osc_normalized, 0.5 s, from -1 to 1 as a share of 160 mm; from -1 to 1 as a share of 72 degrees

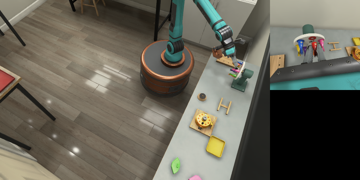R 560 -344 986, 68 -33 -65, -5 -91 41, 15. Base. Camera 330 -1342 1952, -26 46 -85, 89 45 -3

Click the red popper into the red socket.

[0.049, 0.016, 0.004, -0.003, -0.006, 0.007, 1.00, 0.000, 0.000, 0.000]
